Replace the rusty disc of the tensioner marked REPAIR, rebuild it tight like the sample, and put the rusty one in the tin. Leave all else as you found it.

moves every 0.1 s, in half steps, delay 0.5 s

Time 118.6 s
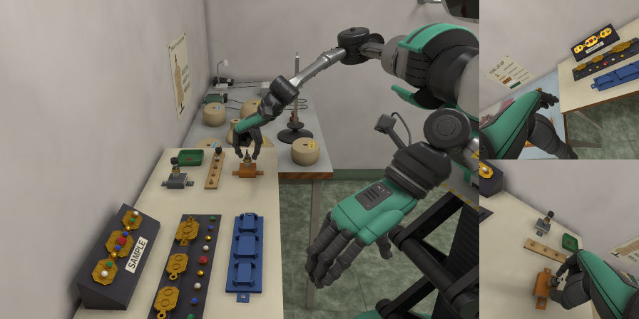C528 R498624494500600500406500533013t515527624i515568626m507543574r490541565l478539559e583562545 L533599355499600500597500523096t515512623i521394624m504394625r488393622l472396602e612586304

R455484534
R440506544
R433530549
R433548549
R437562549e463498486
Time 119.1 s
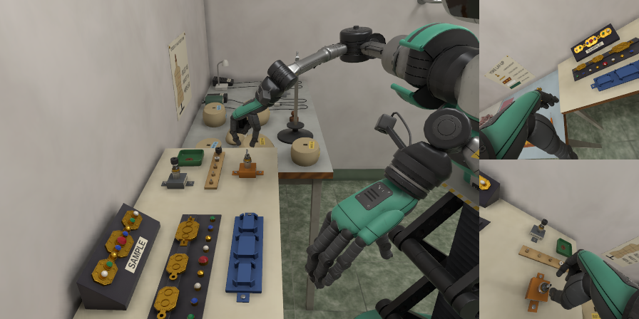C528 R495614496500600500406500533013t515527624i515568626m507544574r490540566l478539559e583561545 L533599355499600500597501523096t515512623i521394624m504394625r488393622l472396602e612586304

R448566541
R460564531
R479558518
R491544508
R498526502
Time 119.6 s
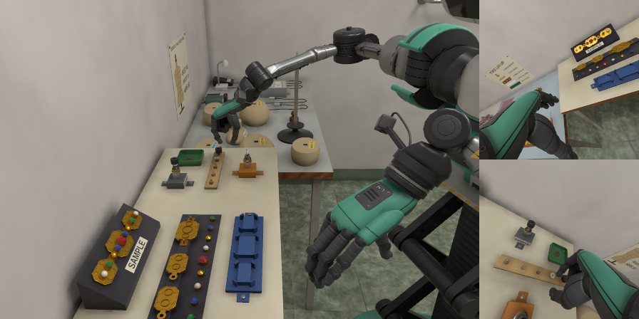C528 R479622508501600500406501533013t515527624i515568626m507544574r490540566l478539560e576562542 L533599355499600500597501523096t515512623i521394624m504394625r488393622l472396602e612586304

hold
hold
hold
R502500498t500505500i501494500
R501502496
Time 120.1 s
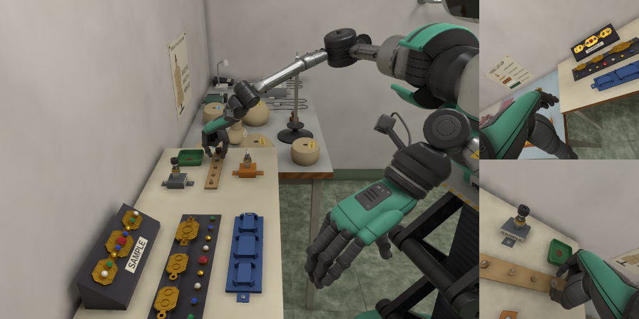C528 R473634512500600500406500533013t515527624i515568626m507544574r490540566l478539560e572563539 L533599355499600500597500523096t515512623i521394624m504394625r488393622l472396602e612586304

Rt500505500i501493500
Rt499505500i500494500
R500500500i500494500
Rt500502499i500496499
Rt501506498i501493497m500500497r500500498l501500498
Rr500500497
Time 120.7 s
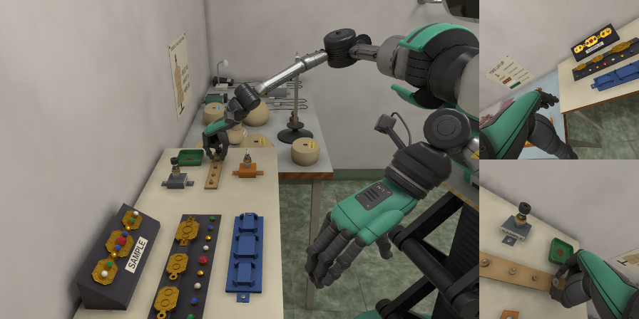C528 R473635512500600500406500533007t515531625i516562626m507544574r490540566l478539560e571563539 L533599355499600500597500523096t515512623i521394624m504394625r488393622l472396602e612586304

Rt501508498i501492498m500500497l501500497
Rm500500497r500500497
Rm500500497r500500497l500500498
Rm500500497l500500498
hold
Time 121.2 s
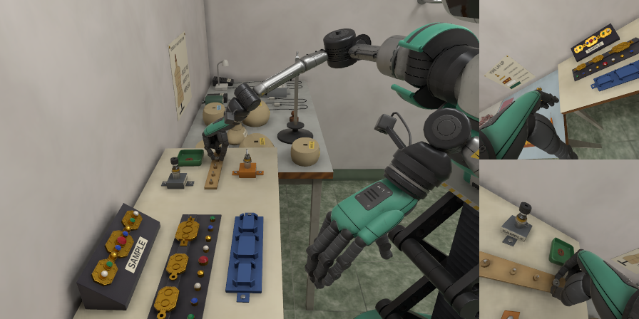C528 R473635512500600500406500533004t515533624i516559626m507544573r490540565l479539559e571563539 L533599355499600500597500523096t515512623i521394624m504394625r488393622l472396602e612586304

Rm500500497r500501498l500501498
R500498500
R498492502
R498482502
R505466495
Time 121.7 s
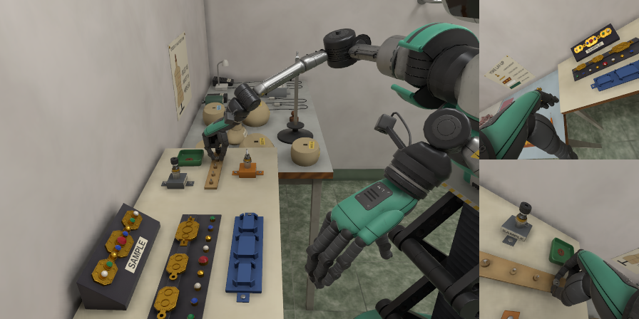C528 R473635512500600500406500533003t515533624i516559626m507544568r490540561l479539555e571563539 L533599355499600500597500523096t515512623i521394624m504394625r488393622l472396602e612586304

R518450485
R534438474
R555432461
R567434451
R574442444
R570462446
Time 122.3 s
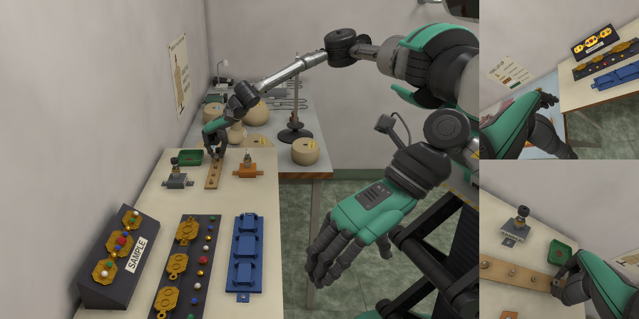C528 R474630511500600500406500533003t515533624i516559626m507544566r490541559l478540554e573562540 L533599355499600500597500523096t515512623i521394624m504394625r488393622l472396602e612586304

R563488451
R549510464
R529520479
R513518492
hold
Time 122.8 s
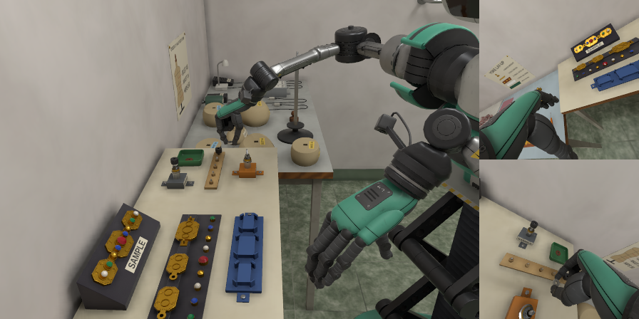C528 R489615500499600500406499533003t515533624i516559626m507544566r490541559l478540554e582561544 L533599355499600500597500523096t515512623i521394624m504394625r488393622l472396602e612586304

hold
R500500500
hold
hold
R498502500
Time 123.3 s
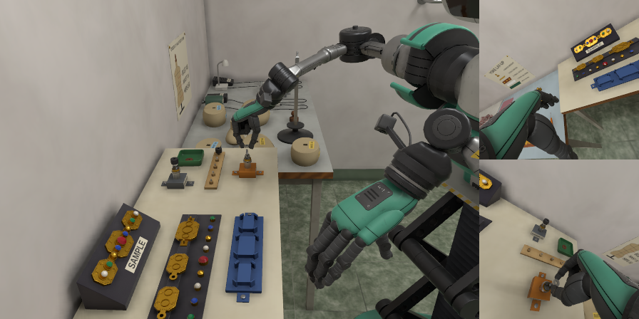C528 R497617494500600500406500533003t515533624i516559626m507544566r490541559l478540554e583562545 L533599355499600500597500523096t515512623i521394624m504394625r488393622l472396602e612586304

R498504500t502507499r500501500
R498508500
R500510500
R500512500
R502512500
R502512500
R500510500
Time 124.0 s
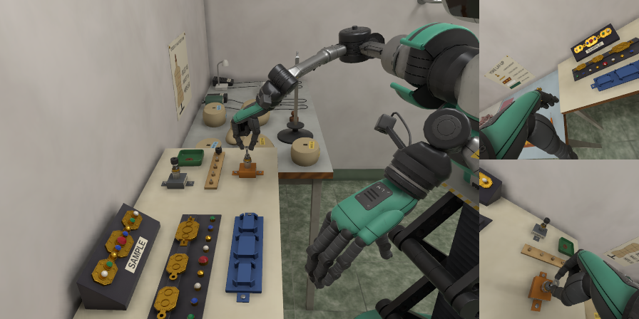C528 R497618494500600500406500533004t515533625i516559626m507544566r490542559l478540554e583562545 L533599355499600500597500523096t515512623i521394624m504394625r488393622l472396602e612586304

R500510500
R500510500
hold
hold
R500502500
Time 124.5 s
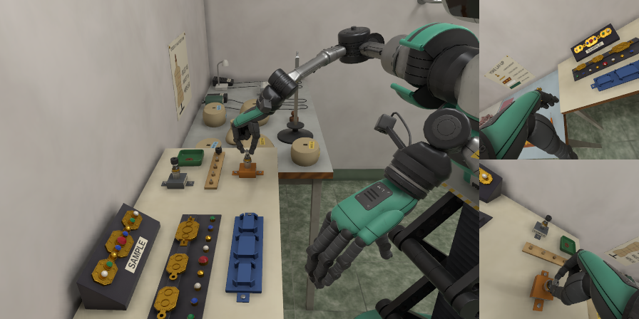C528 R497621494500600500406500533004t516533625i516559626m507544566r490542559l478540554e583562545 L533599355499600500597500523096t515512623i521394624m504394625r488393622l472396602e612586304

hold
hold
Rt500504499i500497499
Rt501500500i500501500
R500500500t500499500
Rt500498500i500501500
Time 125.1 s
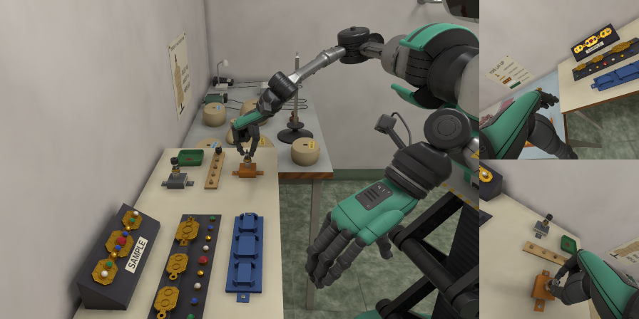C528 R497623494500600500406500533004t516532625i516559626m507544566r490542559l478540554e582562544 L533599355499600500597501523096t515512623i521394624m504394625r488393622l472396602e612586304

Rt500498500i500502500
Rt500497500i499503500
Rt500493499i499508499m500500502r500500502l500500502
Ri500509499m500499505r500500503
Rr500501503
Rt500499500i500503500m499500505r500500502l500500502
Rm499500502r500500502
Rm500500502l500500502
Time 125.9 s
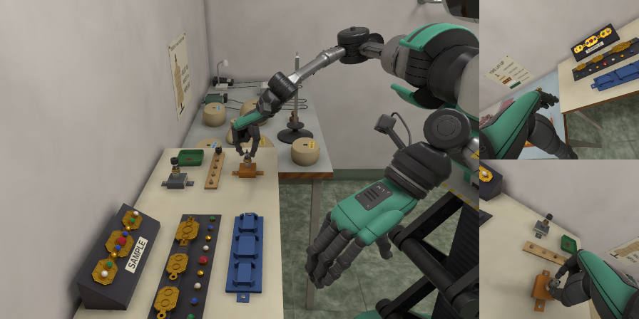C528 R497623494500600500406500533011t516528625i515563626m507544566r490542560l478540554e582562544 L533599355499600500597500523096t515512623i521394624m504394625r488393622l472396602e612586304

Rm500500502r500500502
hold
R500492500r500499501l501500501
R500478500r500499501
R497462505l500499501
R492452513r500499501l500499501
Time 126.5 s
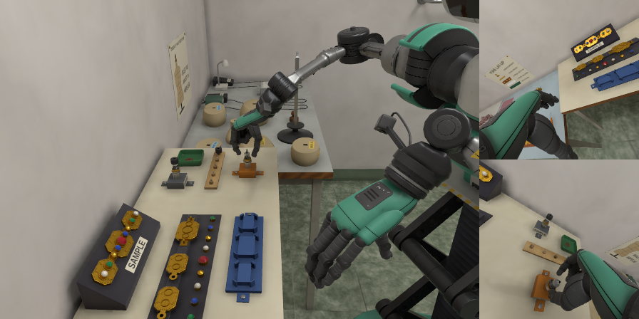C528 R497623494500600500406500533017t515524625i515570625m506543573r490542564l478540558e582562544 L533599355499600500597501523096t515512623i521394624m504394625r488393622l472396602e612586304

R480456527
R468472542
R458488553
R451496562
R446502569
R447506571
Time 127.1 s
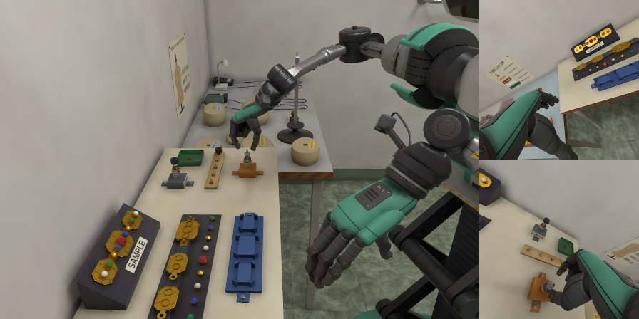C528 R496615496500600500406500533017t515524625i515570625m506543574r490540566l478539559e583561545 L533599355499600500597500523096t515512623i521394624m504394625r488393622l472396602e612586304

R450522567
R453542560
R463566548
R473576537
R485574521
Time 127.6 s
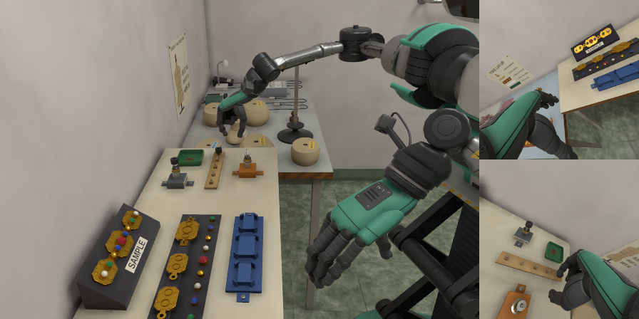C528 R484613510500600500405501533017t515524625i515570625m506543574r490540566l478539559e582561544 L533599355499600500597501523096t515512623i521394624m504394625r488393622l472396602e612586304

R495558509
R500536500e489498498
R502516500
hold
hold
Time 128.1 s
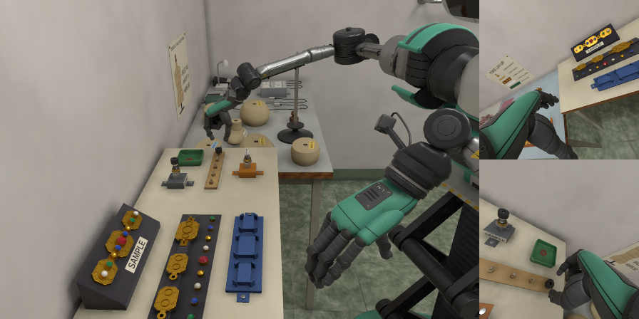C528 R474627523500600500406501533017t515524625i515570625m506543574r490540566l478539559e577563542 L533599355499600500597501523096t515512623i521394624m504394625r488393622l472396602e612586304

hold
R500502500t500503500i500498500
R500504500t500506500i500495500
hold
Rt500505500i500495500
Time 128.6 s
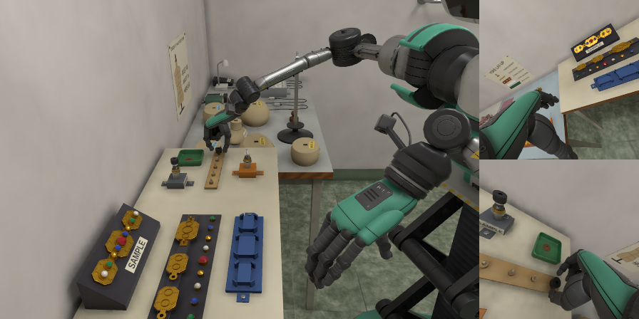C528 R474633523500600500406500533017t515524625i515570625m506543574r490540566l478539559e576563542 L533599355499600500597501523096t515512623i521394624m504394625r488393622l472396602e612586304

Rt499505500i500495500
Rt499505500i500495500
Rt499500500i500495500
Rt500504499i500496499
Rt501509497i501492497m500500498r500500498l501500498
Rt502515495i502489496m500500497r500500497
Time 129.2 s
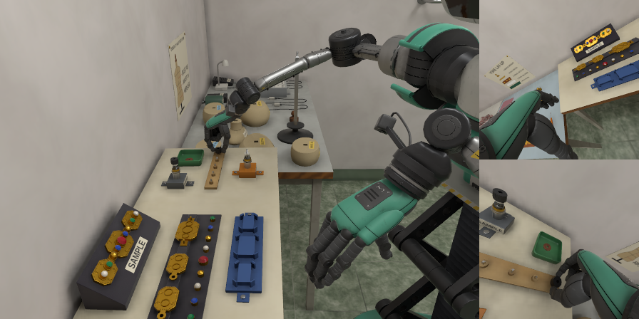C528 R474634523500600500406500533009t516530625i515565625m506543574r490540566l478539559e576563542 L533599355499600500597500523096t515512623i521394624m504394625r488393622l472396602e612586304

Rt502515495i502488496m500500497l501500497
Rm500500497r500500497
Rm500500497r500500497l501500498
Rm500500497r500500497l500500498
R502498500m500500497r500500497l500500498
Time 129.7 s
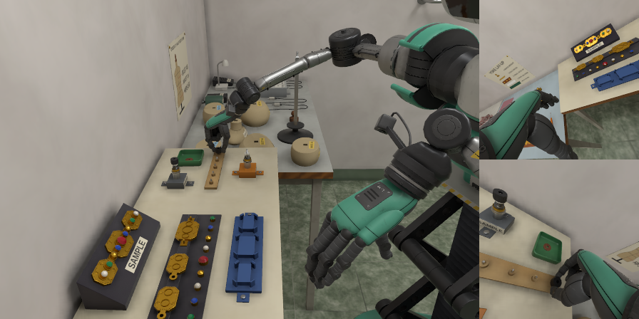C528 R474634523500600500406500533006t515532625i515562625m506543573r490540565l479539558e576563542 L533599355499600500597500523096t515512623i521394624m504394625r488393622l472396602e612586304

R502492498500498500500
R502482498500496500500m500500497r500501497l500501498
R505468493500492500500
R516454483500486500500m500500497l500501498
R529442465500480500500i502487496r499501498
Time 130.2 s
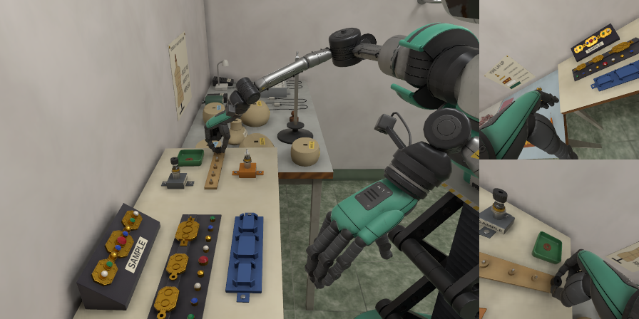C528 R474634523500600500406500533005t515533624i516562625m506544569r491540561l479539555e576563542 L533599355499600500597501523096t515512623i521394624m504394625r488393622l472396602e612586304

R544438446500478500500
R556442430500476498500m500501498r499501499l500501499
R562454419500476498500
R564470417498476498500
R562486421498478500500t502513496r500502499
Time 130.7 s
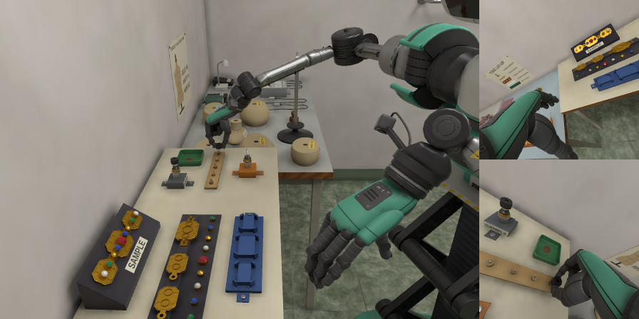C528 R476627521500600500403500526005t515533624i515562625m506544565r491541557l479540552e580562544 L533599355499600500597500523096t515512623i521394624m504394625r488393622l472396602e612586304

R552500435500482498500
R539508451500486498500
R524508472
R510504488
hold
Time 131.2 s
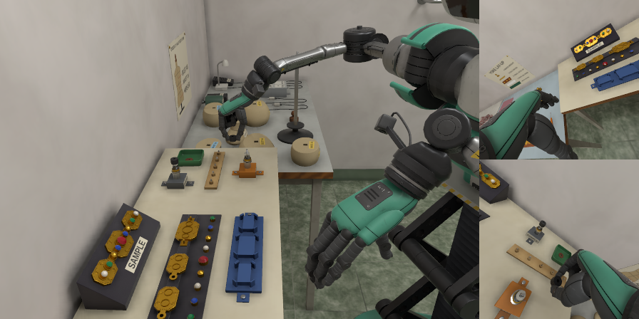C528 R490615503500600500400500506005t515533624i515562625m506545562r490542556l478542551e589562547 L533599355499600500597500523096t515512623i521394624m504394625r488393622l472396602e612586304

hold
R500500500
R500502498
R498506500
R498508500
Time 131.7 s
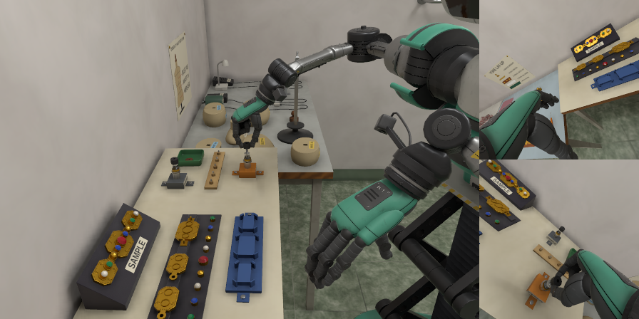C528 R497616494500600500400500498005t515533624i515562625m506545562r490543555l478542551e590562547 L533599355499600500597500523096t515512623i521394624m504394625r488393622l472396602e612586304

R500510500
R502510500
R502510500
R500512500
hold
R500504500
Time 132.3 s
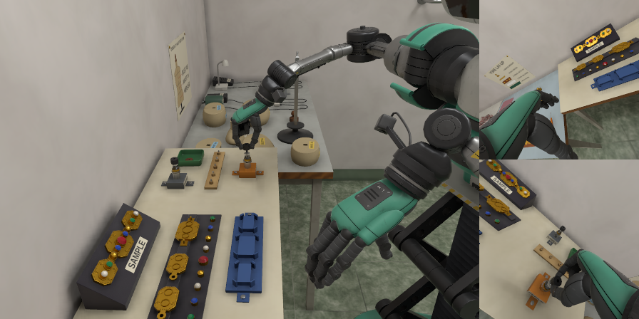C528 R497618494500600500400500498005t515533624i515562625m506545562r490543555l478542551e589562547 L533599355499600500597500523096t515512623i521394624m504394625r488393622l472396602e612586304

hold
hold
hold
R500500500500504500500
R500500500500512500500t501515496i502486496
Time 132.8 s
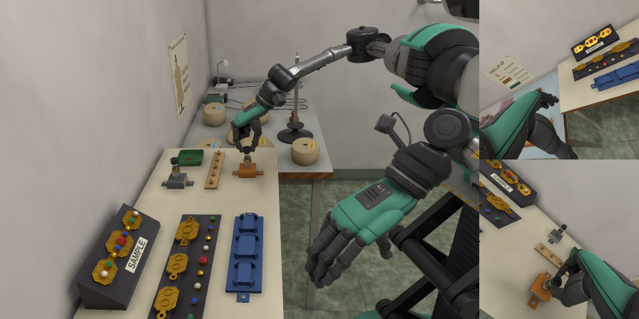C528 R497620494500600500400500498006t515532624i515562625m506545562r490543555l478542551e589562547 L533599355499600500597501523096t515512623i521394624m504394625r488393622l472396602e612586304

R500502500500524500500
R500502500500558500500i502486495
R502502500502590500500t502515495
R502502500502610500500
R500502500502614500500e402484455
R500500500502616500500
R500500500504616499500
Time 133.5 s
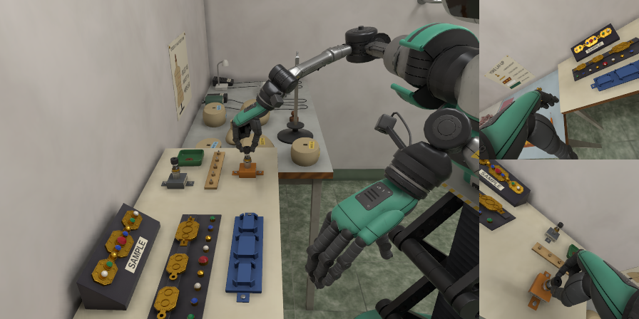C528 R497620494500600499401500517005t515533624i515561625m506545562r490543555l478542551e587562546 L534599355499600500597501523096t515512623i521394624m504394625r488393622l472396602e612586304

R502502500502614500500
R502500498502614500500
R502500498502614498500e437486437
R502502498502614498500e448466439
R502500500502614500500e456454442
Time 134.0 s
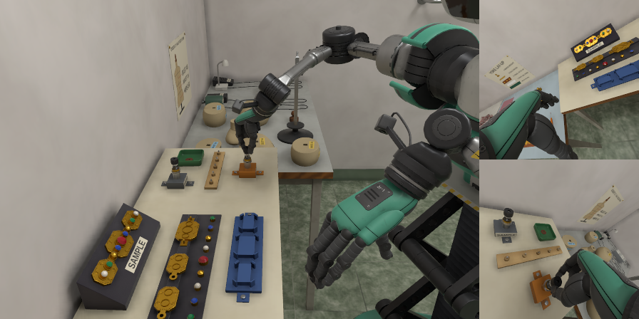C528 R497620494500600499458500591006t514532624i515561625m506545562r490543555l478542551e564559535 L533599355499600500597501523096t515512623i521394624m504394625r488393622l472396602e612586304

R500500500502614500500e468470452
R500498500500612500500
R500500500500612500500
R500500500500612500500
R500500500500612500500e506514509
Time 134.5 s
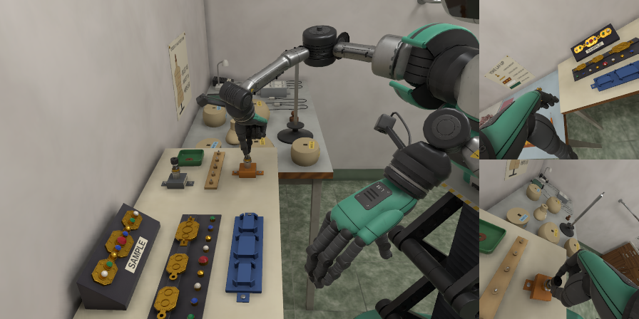C528 R498620493500600500552500585005t515533624i515561625m506545562r490543555l478542551e550554520 L533599355499600500597501523096t515512623i521394624m504394625r488393622l472396602e612586304

R500500500500612502500
R500498500500614502500
R500498500500614502500
R500500500500612500500
R500500500500612500500
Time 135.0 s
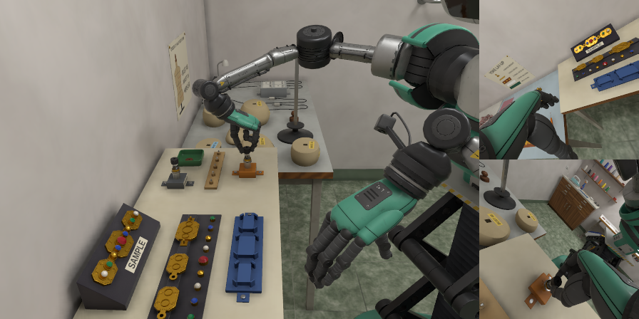C528 R497620493500600500600500504006t515532624i515561625m506545562r490543555l478542551e547556516 L533599355499600500597501523096t515512623i521394624m504394625r488393622l472396602e612586304

R500498500500612502500
R500498500500614502500
R500500500500614502500
R500500500500614500500
R500498500500606502500
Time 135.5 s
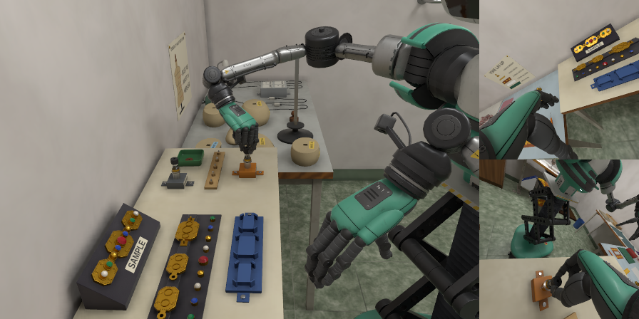C528 R497620494500600501559500419006t515532624i515561625m506545562r490543555l478542551e558559529 L533599355499600500597500523096t515512623i521394624m504394625r488393622l472396602e612586304

R498498500498570502500
hold
Rt503515496
R500498498500500500500
R500498498
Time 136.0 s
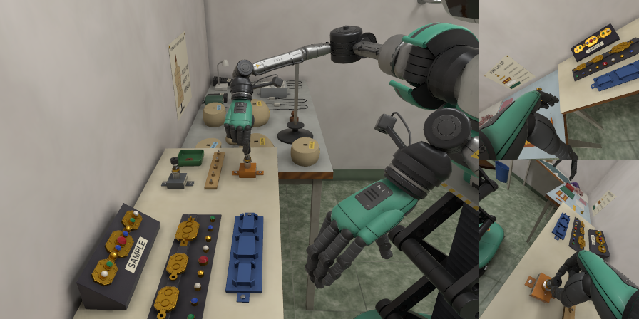C528 R497620494501600501467501406006t515532624i515561625m506545562r490543555l478542551e580561543 L533599355499600500597500523096t515512623i521394624m504394625r488393622l472396602e612586304

hold
Rt501508498i501494498
R500500500500498500500t500500499i500501500
R500500500500492500500t500499500
R500500500500484500500t500499500i500501500
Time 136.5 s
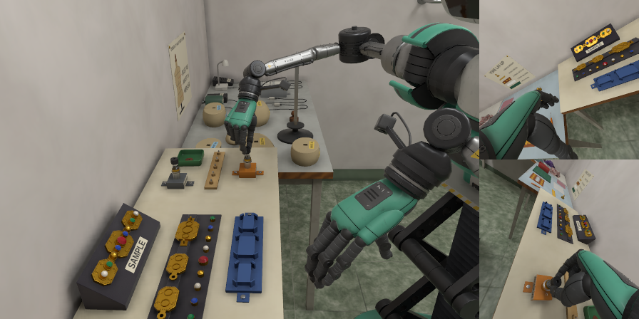C528 R497620494500600500455500411006t515532625i515561625m506545562r490543555l478542551e583562545 L533599355499600500597501523096t515512623i521394624m504394625r488393622l472396602e612586304

R500500500500460498500t500498500i500502500
R500500500500424498500t500498500i500503500
R500500498500398500500t500495500i500506500m500499504r500498504l500499503e412482455
R500500498500388500500m500499506
R500496498500386500500i500503500m500500506r500498507l501498506
R502500498500386498500m500500506r500500504
R502500500500386498500m500500503r500500504l500500503
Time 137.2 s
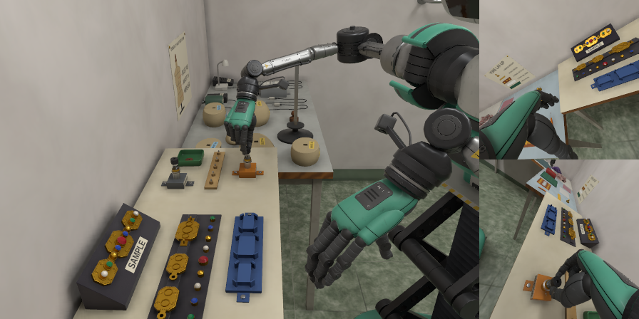C528 R497620494500600500474500404010t515529625i515564625m506545562r490543555l478542551e576561542 L534599355499600500597501523096t515512623i521394624m504394625r488393622l472396602e612586304

R502500500500386498500m500500502r500500502l500500502
R502500500502386498500m500500502r500500502e452490439
R500500500502386500500r500500502
R500500502502386500500m500500502l501500501
R502500502500386500500m500500502r500499501
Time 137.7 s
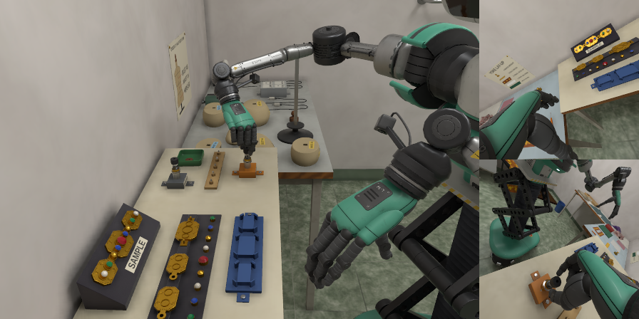C528 R497620493499600500564500423017t515525625i515569625m506544570r490541562l479539557e555559527 L533599355499600500597500523096t515512623i521394624m504394625r488393622l472396602e612586304

R502500502500386500500r500499501e496470490
R500500502502388500500
R500498502502388500500e512470512
R502500502500388500500
R500500502498386500500
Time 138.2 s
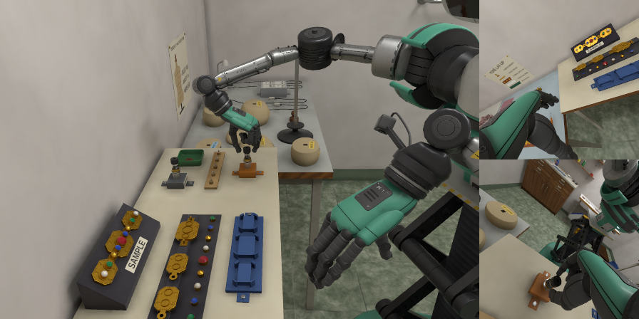C528 R497620493500600499599500511017t515524625i515569625m507544573r490541565l479539559e547556516 L533599355499600500597500523096t515512623i521394624m504394625r488393622l472396602e612586304

R500498502500386500500
R500498500500388500500
R500498500500388500500
R500500500500388498500
R500500500498388498500
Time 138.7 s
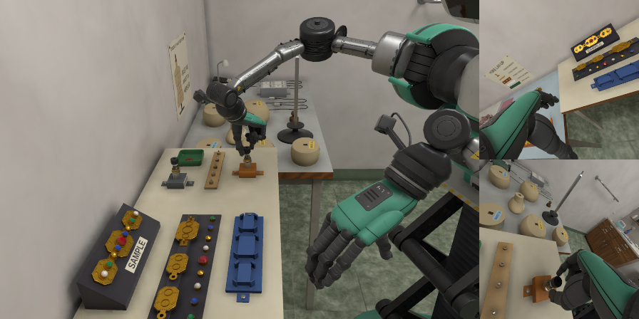C528 R497620494500600500546500589017t515524625i515569625m507543574r490540566l479539559e551550521 L533599355499600500597500523096t515512623i521394624m504394625r488393622l472396602e612586304

R500500502498388500500
R500500502498388500500
R500500502498386500500
R498498502498386500500
R498498502498410502500
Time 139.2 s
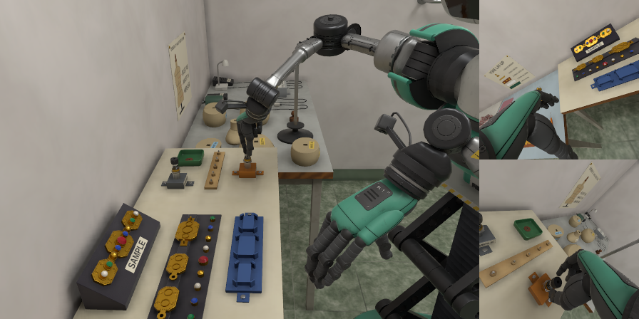C528 R497620494501600500452500588017t515524625i515569625m507543574r490540566l479539559e567554536 L533599355499600500597500523096t515512623i521394624m504394625r488393622l472396602e612586304

R498498502498454502500
hold
hold
hold
R500500502500500500500
